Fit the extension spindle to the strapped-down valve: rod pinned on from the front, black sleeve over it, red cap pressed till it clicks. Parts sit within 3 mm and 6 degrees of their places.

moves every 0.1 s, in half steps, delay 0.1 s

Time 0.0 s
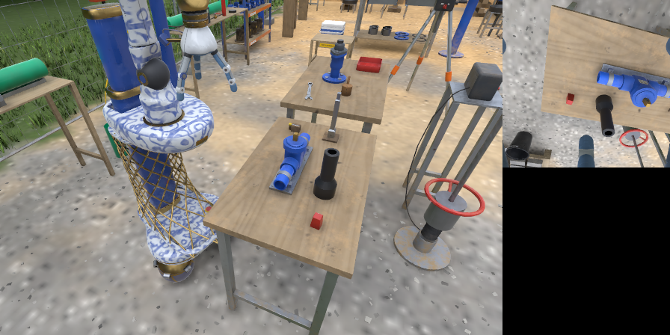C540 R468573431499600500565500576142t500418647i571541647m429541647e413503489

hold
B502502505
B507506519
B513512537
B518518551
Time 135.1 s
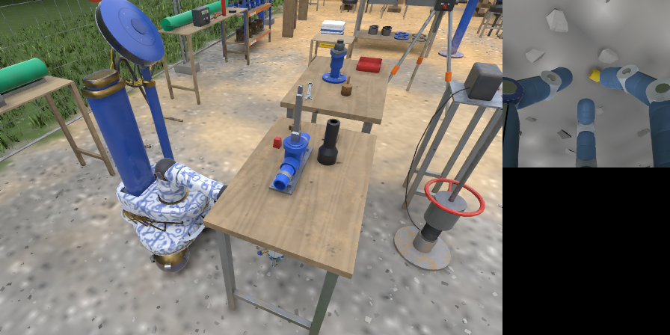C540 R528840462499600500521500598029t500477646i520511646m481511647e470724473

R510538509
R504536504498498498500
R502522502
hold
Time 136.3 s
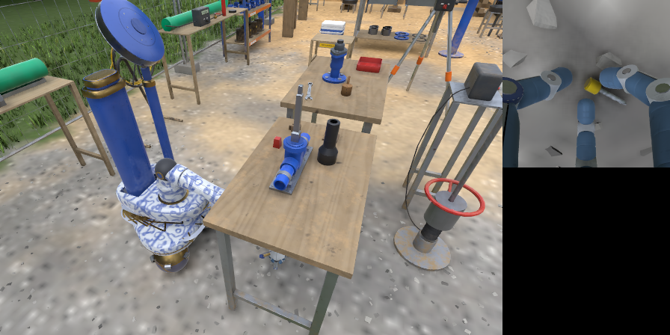C540 R530851464500600500518500598029t500477646i520511646m481511647e468739478

R500506500
R500502500
hold
hold
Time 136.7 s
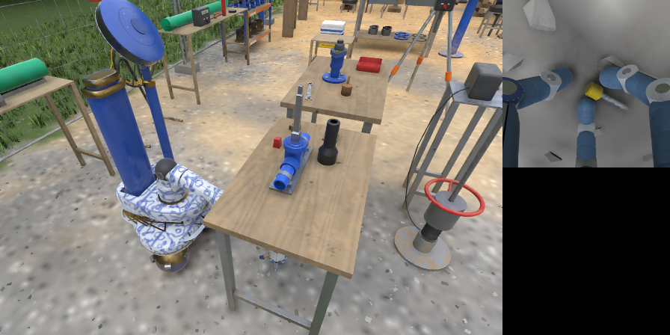C540 R531852464500600500518500598029t500477646i520511646m481511647e468740479

Rt500502500i499499500m502499500
Rt500504500i497498500m504497500
Rt500504500
Rt500504500i497498500m505497499
Rt500504500i497498500m506497499
Rt500504500i497498500
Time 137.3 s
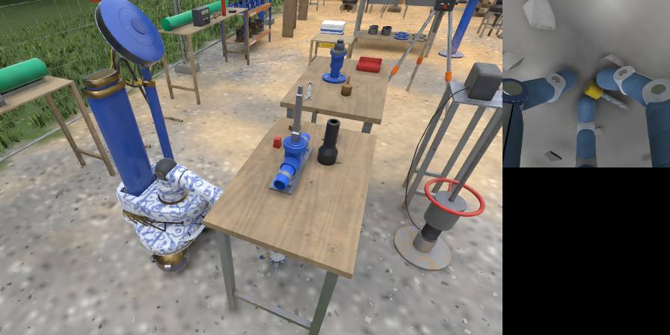C540 R531852464500600500518500598022t500481646i517510646m483509647e468740479

Rt500504500i496498500m504498500
Rt500504500m504498500
Rt500504500i500501500m502499500
Rt500504500i501501500m500500499
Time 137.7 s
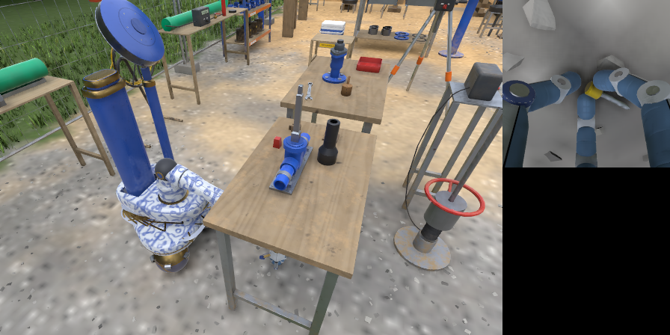C540 R531852464500600500518500598013t500487646i514508647m487508647e468740479

Rt500504500m500500499
Rt500504500
Rt500504500
Rt500504500
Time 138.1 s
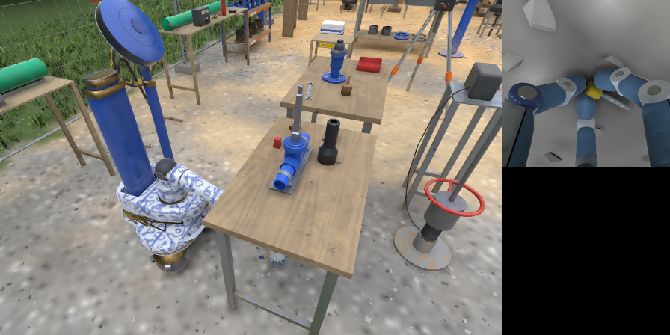C540 R531852464500600500518500598011t500492646i515509646m487508647e468740479

Rt500501499i497498499m503498499
Rt500503497i493496496m508496496
Rt500504497i492495496m508495496
Ri492496496m508496496
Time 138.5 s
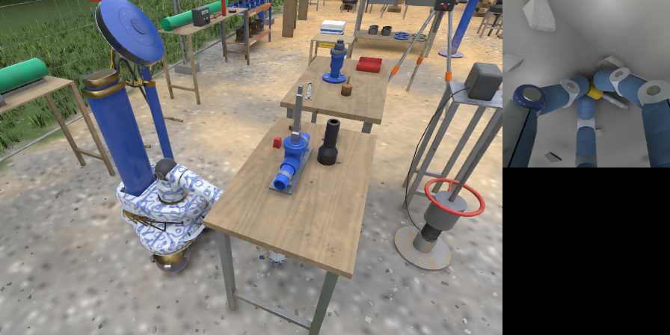C540 R531852464500600500518500598008t500494646i514508646m488507646e468740479

hold
Ri493497497
hold
hold
R500492500
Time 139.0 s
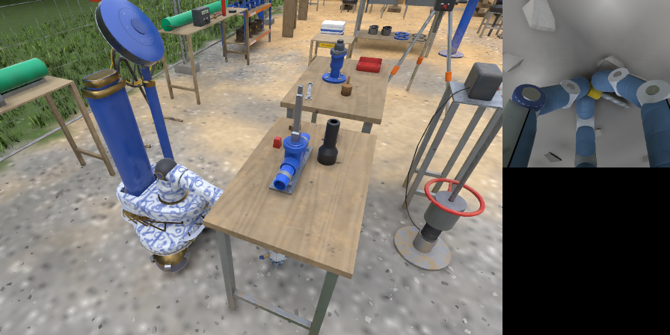C540 R531852464500600500518500598006t500495645i513507645m488506646e468740479

R500484500
R500480500
R500482500
R500482500
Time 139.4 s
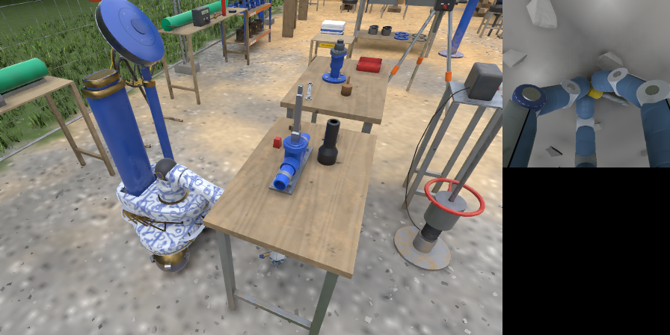C540 R531849464500600500518500598006t500495645i513506645m488506646e469734477

R500484500i492498497
R502488500
R500496500
hold
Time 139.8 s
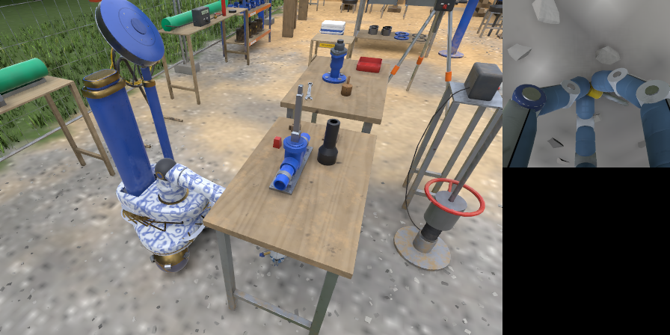C540 R531846464500600500518500598006t500495645i513507646m488505646e469732476

hold
R503492520500502500500
R505484542500504500500
R506482562500512500500m507498497
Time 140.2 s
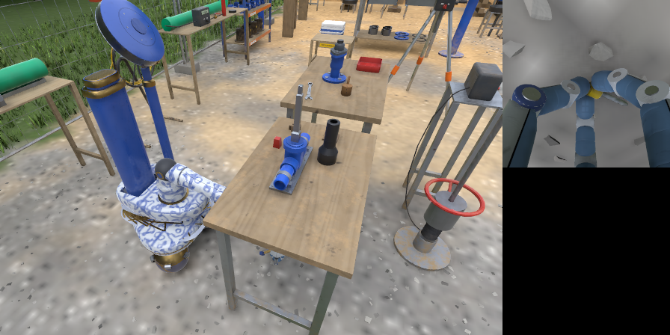C540 R531845467500600500519500598006t500495645i513507646m488505646e470730476

R505488578502522500500
R503494588502530500500
R502496592500536500500m508498497
R502496594500538502500
